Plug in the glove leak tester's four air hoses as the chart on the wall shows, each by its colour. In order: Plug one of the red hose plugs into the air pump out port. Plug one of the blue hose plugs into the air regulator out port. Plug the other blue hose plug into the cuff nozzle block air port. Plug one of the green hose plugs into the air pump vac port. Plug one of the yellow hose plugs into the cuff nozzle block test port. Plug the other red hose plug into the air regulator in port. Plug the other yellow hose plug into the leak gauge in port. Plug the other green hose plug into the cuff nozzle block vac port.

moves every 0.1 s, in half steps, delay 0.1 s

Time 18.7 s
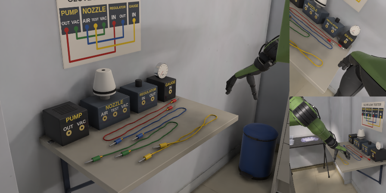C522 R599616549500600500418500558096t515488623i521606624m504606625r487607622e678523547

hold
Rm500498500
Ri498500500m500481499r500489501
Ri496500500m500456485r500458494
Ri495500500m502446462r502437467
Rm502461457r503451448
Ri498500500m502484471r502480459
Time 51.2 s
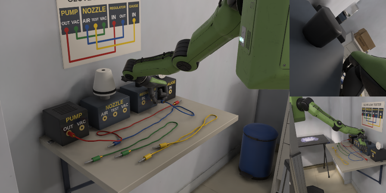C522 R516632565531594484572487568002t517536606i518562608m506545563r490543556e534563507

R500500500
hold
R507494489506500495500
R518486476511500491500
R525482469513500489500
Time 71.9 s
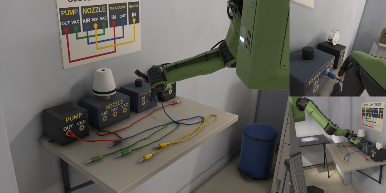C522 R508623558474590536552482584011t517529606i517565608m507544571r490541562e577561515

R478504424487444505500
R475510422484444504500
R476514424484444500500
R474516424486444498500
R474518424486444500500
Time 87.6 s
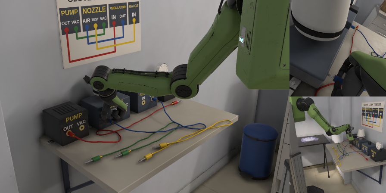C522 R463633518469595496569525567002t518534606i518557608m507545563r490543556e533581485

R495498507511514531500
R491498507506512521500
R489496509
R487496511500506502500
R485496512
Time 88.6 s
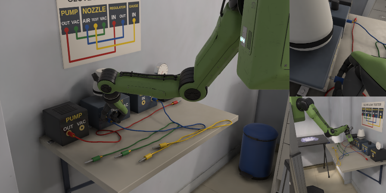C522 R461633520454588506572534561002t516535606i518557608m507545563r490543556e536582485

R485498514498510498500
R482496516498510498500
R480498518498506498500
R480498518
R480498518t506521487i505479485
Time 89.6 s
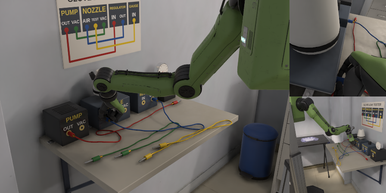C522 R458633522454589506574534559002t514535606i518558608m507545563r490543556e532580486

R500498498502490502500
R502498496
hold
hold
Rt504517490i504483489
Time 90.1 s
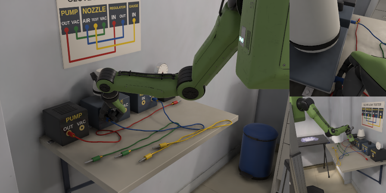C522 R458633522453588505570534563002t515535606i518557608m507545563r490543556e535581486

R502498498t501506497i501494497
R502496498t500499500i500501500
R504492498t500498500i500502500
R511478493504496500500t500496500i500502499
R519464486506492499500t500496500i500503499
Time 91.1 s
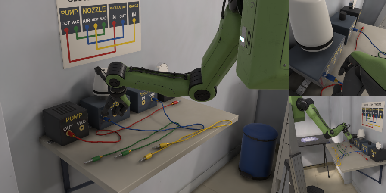C522 R463624515451587500554530578014t516527606i517568608m507543569r490540562e546584488

R501498437506442503500m500500503
R501504436506442503500i500499500
R499508436508442503500
R497512436509444505500
R495512436511444505500
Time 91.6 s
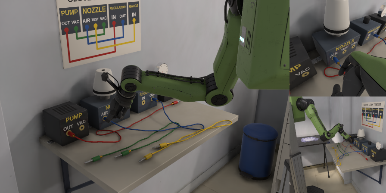C522 R464624498455587480503524597014t517526606i517567608m507543574r490540566e560588484

R495514436513444505500
R495518436513444505500
R497520438515448504500
R498520442515452504500
R498522448515458504500
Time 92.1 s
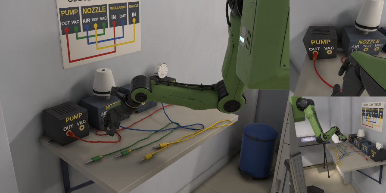C522 R463627484463588470461514591014t517526606i517567608m507543574r490540566e566590479

R497526456512466503500
R498528466506478501500
R498528478500490500500
R499518490
hold
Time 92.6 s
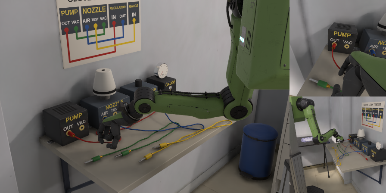C522 R463634473469590468438507578014t517526606i517567608m507543574r490540566e568593471

hold
R488508485498498500500
R475518473496496500500
R468528467496494500500
R471530473496494500500
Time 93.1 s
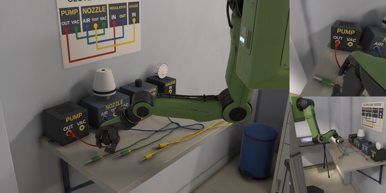C522 R461637471470589466437508578014t517526606i517567608m507543574r490540566e566594468

R482528482
R491522491
R500514498
R500504500500500500500
hold
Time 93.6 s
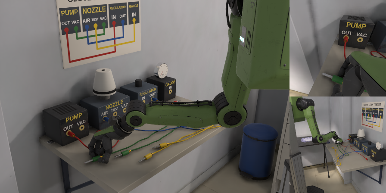C522 R456642467470588464435509575014t517526606i517567607m507543574r490540566e562595464

Ri500501500
Rt500504500i500497501
Rt501505500i501496501
hold
Ri500495500
Rt500502500i500495500
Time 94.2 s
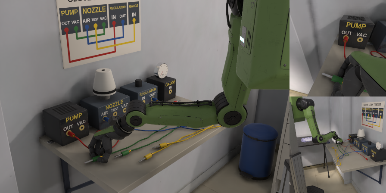C522 R457642467470588464435509575007t518531606i518563608m507543574r490540566e562595464

Rt500502500i500495500
Rt500501500i500500501
Rt501503498i501496498m500500499
Rt501509496i502492496m500500497r500500497
Rt501512494i502488494
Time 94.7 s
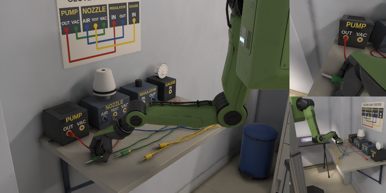C522 R457642467470589464435509576004t518532606i518559608m507543574r490540566e562595464

Rt500508497i501492497m500500497r500500497
Rt500505498i500495498m500500497r500500497
Rt500506498i501494498m500500497
Rt501508497i502492497m500500497r500500497
Rt501509496i502491496m500500497r500501497
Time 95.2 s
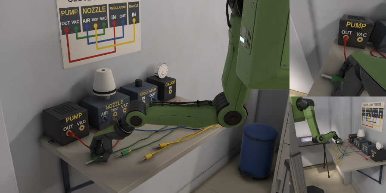C522 R457642467470588464435509576002t517533606i518558607m507543569r490540561e562595464

Rt501510495i501490495m500500497
R500494498t501512494i501488494m500500497r500501498
R506472497m500501498r500501498
R515450492t501510495i502490495m500501498
R538440484t501507497i501493497r500501499
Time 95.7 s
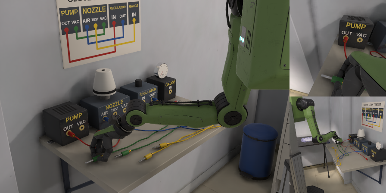C522 R457640466471589464435509576002t517534606i518557608m507544564r490541557e562595464

R556444478t501506497i501494497m500501499r500502499
R560458475498498498500
R548470479496502498500t501508497i502492496
R529474489488514499500t501509496i502491495
R508476503482526498500
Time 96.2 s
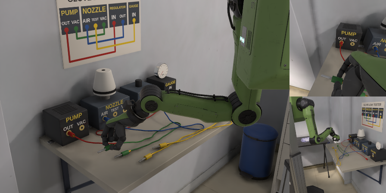C522 R470627462470588462436511576003t517533607i519557609m507545563r490544555e574594465

R490482519479538496500t501506497i500494497
R479490532477542496500
R476500541479546496500i501494497
R476504543479546496500
R476506541481546496500
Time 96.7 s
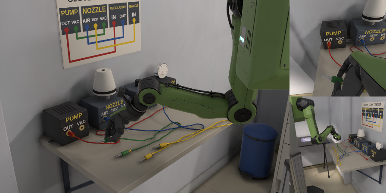C522 R466624468459581459466528590003t517533607i518558608m507545563r490544555e567593469

R478506541482546498500
R476508539482548498500
R476508539481548496500
R476510539483548496500
R476510537484548498500
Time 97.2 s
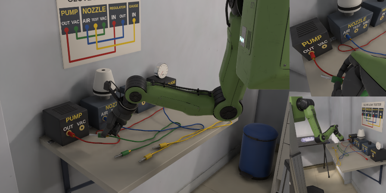C522 R460626477446577465502542591003t517533607i518558609m507545563r490544555e559593471

R476510537486548498500
R474510535486548498500
R474512535486548498500
R473514533488548497500
R473512531488544497500
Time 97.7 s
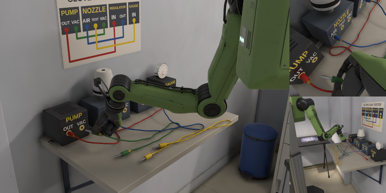C522 R453629487436574480539554575003t517533607i518558609m507545563r490544555e547591472

R475512527492538497500
R477512525496524498500
R482510522498512500500
R489506513
hold
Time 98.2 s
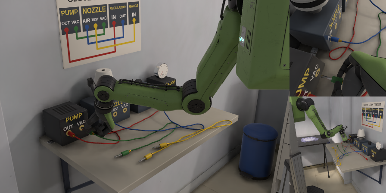C522 R447632494433574493558558558003t517533607i518558609m507545563r490544555e537587473

hold
R502498504502500500500
R501498510502500498500
R499500510
R495500509
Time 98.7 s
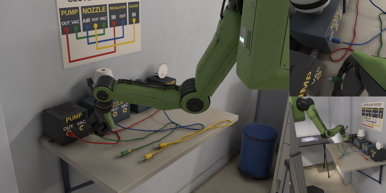C522 R446633496434575494559557558003t517533607i518558609m507545563r490544555e536587473

R493500507
R493498507
R496498504500500500500
R498500502
hold
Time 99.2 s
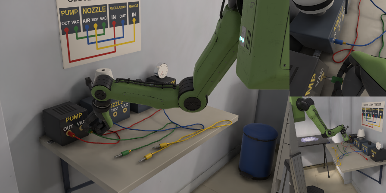C522 R445633497434575495559556558003t517533607i518558609m507545563r490544555e534586474

hold
R496500498497510512500t502507496i502493496r500499501
R492500497496520523500t502511495i502489494
R492500499495522527500t502512494
R492500503497516525500
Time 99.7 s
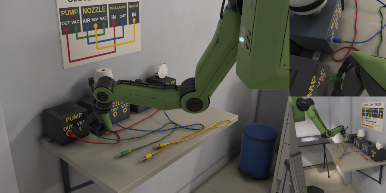C522 R443632497425566500557565551003t517534606i518557608m507545563r490543556e537587473

R491500507498510514500
R487498511
R485496512500504498500t502514493i503487492
R485498514t503516491i503484490
R489498509500502498500t503518490i504483489
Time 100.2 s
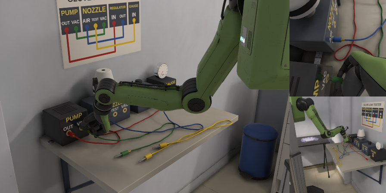C522 R442632499422562504556568547003t516534606i518558608m507545563r490543556e537587474

Rt504520488i504481487
Rt504522487i504479485
Rt504523486i505478484
R492498505500500498500
R489498507498504496500
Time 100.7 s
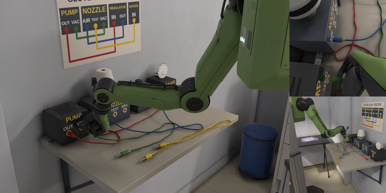C522 R441632500422563504557568546002t516534606i518558609m507545563r490543556e536587474

R483498512497506492500
R481498514497506494500
R480498516498504496500
R478498517500502498500
R478500518
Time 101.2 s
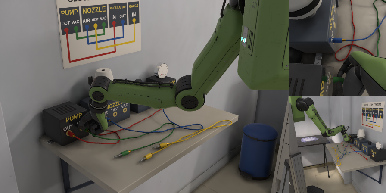C522 R440632501425566507562566542002t514535606i518558609m507545563r490543556e532585474

R483500514502498502500
R487498509502494504500
R487498509505492506500
R487498509503492506500
R492498503503494506500
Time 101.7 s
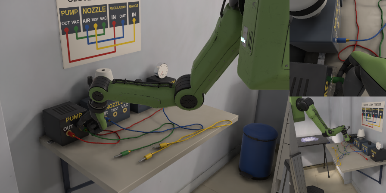C522 R439632502424564505559566546002t514535606i518558609m507545563r490543556e531585474

R500498498503494506500
R500498496
hold
hold
R500498496t505520487i504480486m500500501
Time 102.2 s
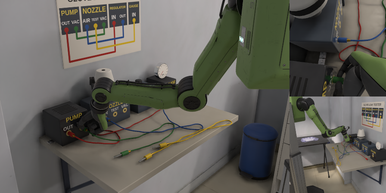C522 R439632502422562504556567548002t515535606i518558609m507545563r490543556e534586475

R502498496t504510494i502491493m500499505r500499504
R504496496t502497499i499504498m500499509r500499505
R506492497t502492501i499509499m499501507r500497507
R518480500504498500500t501490503i499510500m499500506r500498508
R532466503508494499500t500494501i499507500r500499507
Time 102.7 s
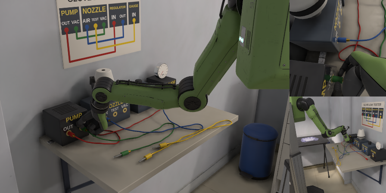C522 R440631501422562504556568548010t517530606i518565607m506545571r490540563e535586475

R538460502514484497500i500502500r500501503
R538462500517472494500i500499500r500501500
R544462493521460494500r500500499
R549462485525454493500r500500499
R554464474525450493500
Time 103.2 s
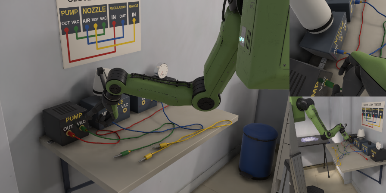C522 R451621499425566494542555572015t517526607i517568608m506544574r490540567e549588480

R553470468525448493500
R550476464523450493500
R545480467521454494500
R539484470519462494500
R531488474515470494500
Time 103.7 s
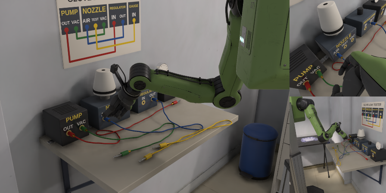C522 R464615491435573478510536593015t517526607i517568608m506544574r490540566e565588485

R518492482508482497500
hold
hold
R498502500500500500500
B500500499
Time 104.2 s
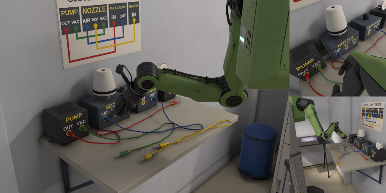C522 R467614489438575476503533594015t517526607i517568608m506544574r490540566e568587485

B500500490
B500500474
B500500455
R502500502 B500500441
B500500434
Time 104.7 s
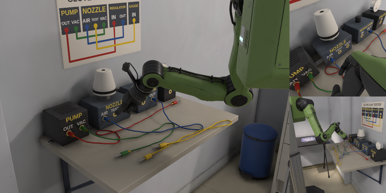C522 R474614498436575482511533594015t517526607i517568608m506544574r490540566e573587486

B500500433
R502498500 B500500440
B500500452
R500500498 B500500469
R498500498
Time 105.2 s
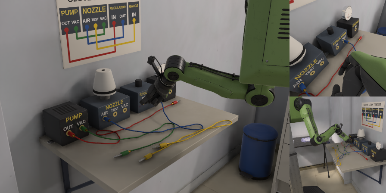C522 R496614518433575495530533590015t517526607i517568608m506544574r490540566e591587486

R496500498
hold
hold
hold
hold
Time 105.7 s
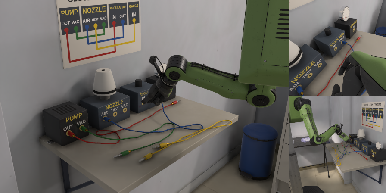C522 R497614519433575496531533589015t517526607i517568608m506544574r490540566e592587485

R514508484504486498500
R527516469510472495500
R541524455513460491500
R549528448517452490500
R554532440519446488500
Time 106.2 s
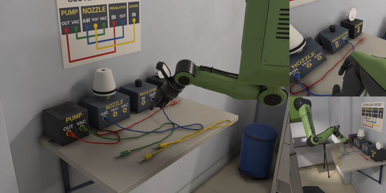C522 R503617512439578488513525596015t517526607i517568608m506544574r490540566e600586484

R556534438519444488500
R552538438519446488500
R548540441517448490500
R543542447515454492500
R536542458513464493500
